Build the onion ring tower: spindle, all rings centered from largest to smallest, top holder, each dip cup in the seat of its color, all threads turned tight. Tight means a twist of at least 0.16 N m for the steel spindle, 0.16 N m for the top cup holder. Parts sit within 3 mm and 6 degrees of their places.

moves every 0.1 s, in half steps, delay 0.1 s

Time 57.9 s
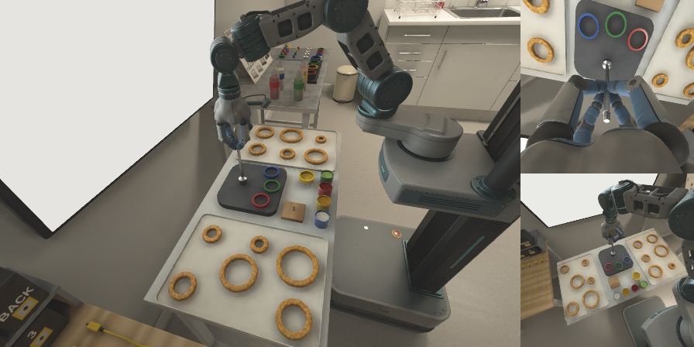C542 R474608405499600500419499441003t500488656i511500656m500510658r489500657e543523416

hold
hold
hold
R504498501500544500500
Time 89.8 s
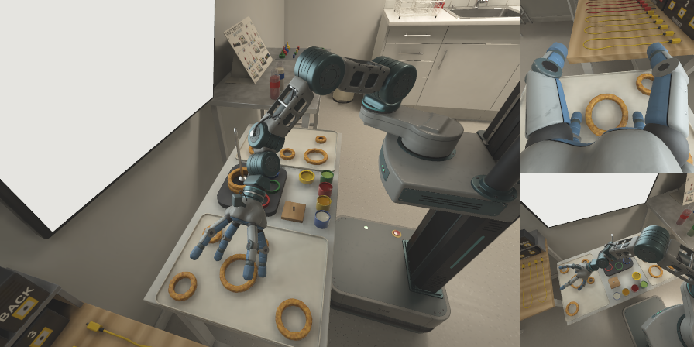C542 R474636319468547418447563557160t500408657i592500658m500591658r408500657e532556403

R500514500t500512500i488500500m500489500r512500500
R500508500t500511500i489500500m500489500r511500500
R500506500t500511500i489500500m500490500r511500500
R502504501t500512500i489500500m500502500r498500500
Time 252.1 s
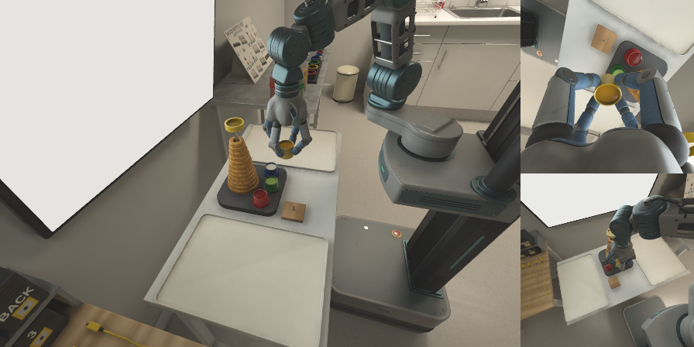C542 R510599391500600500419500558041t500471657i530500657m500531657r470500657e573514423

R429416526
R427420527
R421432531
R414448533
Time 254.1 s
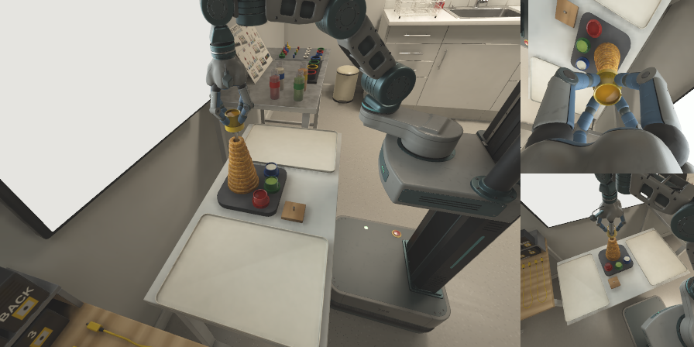C542 R474583405500600500419500558041t500471657i530500657m500530657r470500657e544528420

R502502501
Re498510495
R500500500
Re496510494
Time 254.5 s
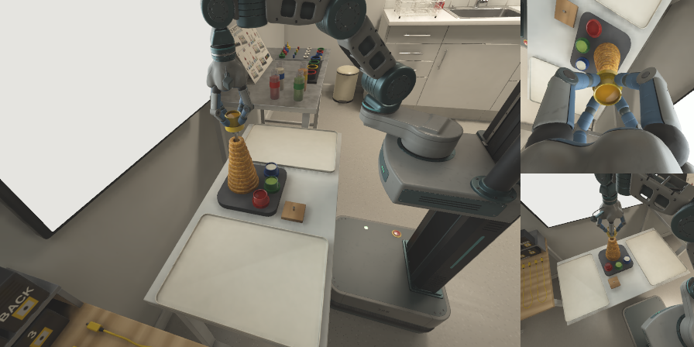C542 R474584405500600500419500558041t500471657i530500657m500530657r470500657e545528420

hold
Re498508495
Re498506495
Rt500509497i485499494r516499494
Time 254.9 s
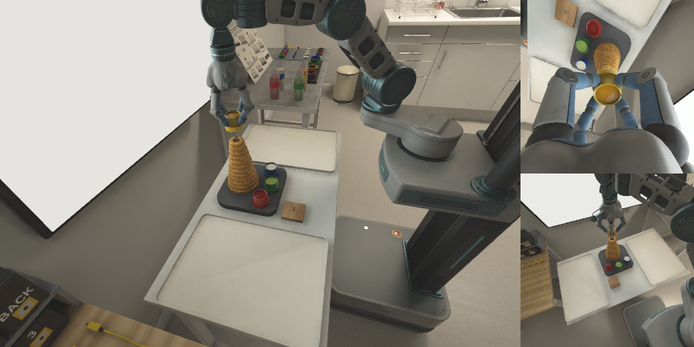C542 R474584405500600500419500558041t500471657i530500657m500530657r470500657e544528420

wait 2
Rt500504498i492499497m500493497r508499497
Rt500500499i500500501m500501500r501500500
Rt500498500i502500500m500502500r498500500
Rt500496500i504500500m500504500r496500500
Rt500491500i509500499m500509500r490500499
Rr491500500
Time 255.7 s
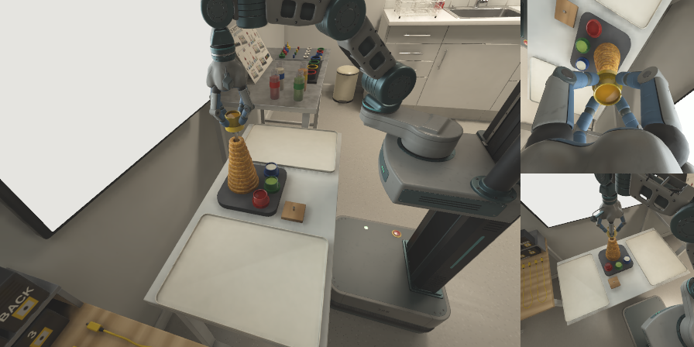C542 R474584405500600500419500558048t500467657i533500657m500534657r467500658e544528420

Ri506500500m500505500r494500500
hold
hold
hold
R500482500t500499501
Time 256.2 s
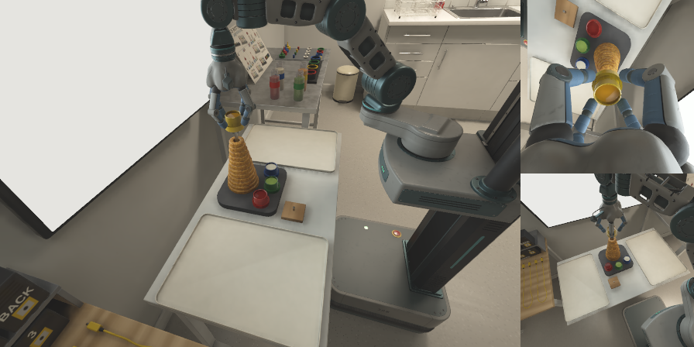C542 R474584405500600500419500558061t500460657i540500657m500540657r460500657e544528420

R502464501
R508448503
R516444508t500497500i503500500m500503500r497500500
R536458517
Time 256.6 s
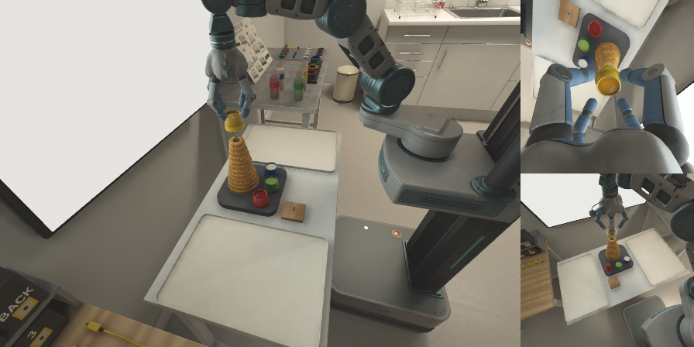C542 R475576406500600500419500558063t500459658i541500657m500540657r459500657e544527420

R558478527t500495500i506500500m500506500r494500500
R582490538t500496500
R594496540t500495500i505500500m500506500r495500500
R600500542t500495500i505500500m500505500r495500500
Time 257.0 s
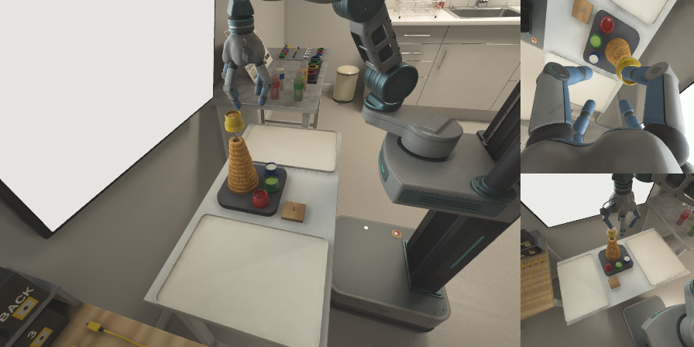C542 R489571412499600500419499558074t500454658i546500657m500546657r454500658e556521425

R599500544t500495500i506500500m500505500r495500500
R591500541t500495500i505500500m500505500r495500500
R579500535t500496500i504500500m500505500r495500500
R559500525i503500500m500503500
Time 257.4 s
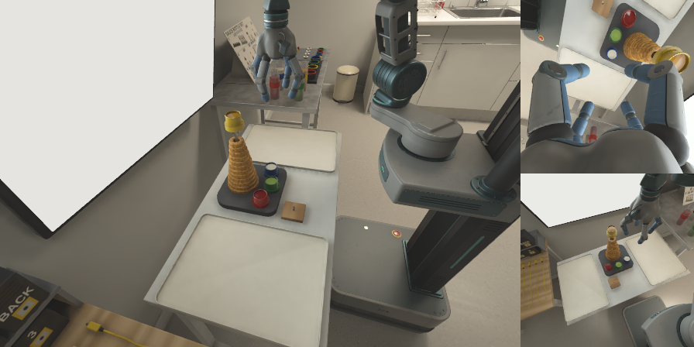C542 R509572420499600500419499558086t500447658i552500657m500552657r448500658e577513433

R539498516r498500500
R518498509
R506500502
Re493532495
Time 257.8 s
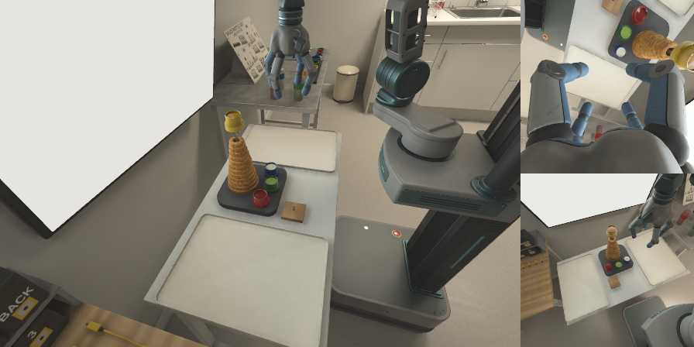C542 R516571423500600500419500558089t500446658i554500657m500554657r446500658e587511436

Re493532495
Re493532495
hold
hold
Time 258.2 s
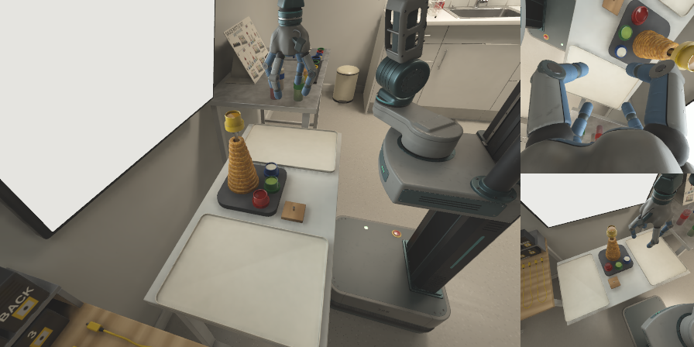C542 R516571423500600500419500558089t500446658i554500657m500554657r446500658e587511436

hold
hold
hold
hold
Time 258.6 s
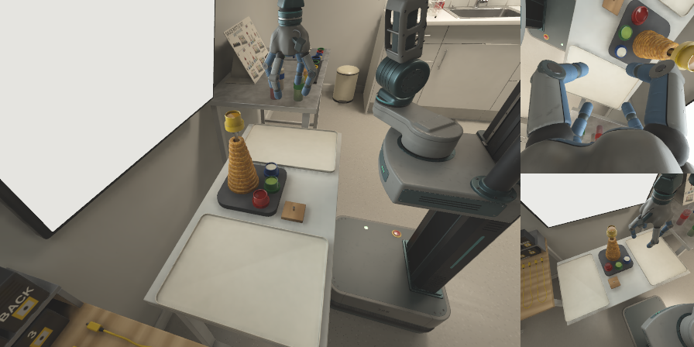C542 R516571423500600500419500558089t500446658i554500657m500554657r446500658e586511436

done
